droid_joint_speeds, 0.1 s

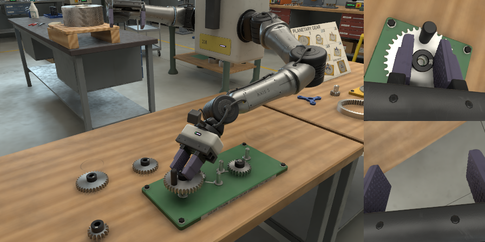R joints 98 15 -68 89 -91 89 6, 542 45 355, 25 38 -89, 92 -37 10, 94. L joints 74 62 -85 72 52 -31 -138, 692 554 92, 80 15 -58, 18 -98 0, 26. Torso joints 303. Base. Camera 1041 1017 493, -54 -72 -43, -80 60 -1

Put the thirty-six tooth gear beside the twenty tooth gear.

[0.00, 0.00, 0.00, 0.00, 0.00, 0.00, 0.00, 0.00, -0.02, -0.03, 0.00, -0.03, -0.02, 0.02, 0.01, 0.85, 0.000, 0.000, 0.000, 0.00]
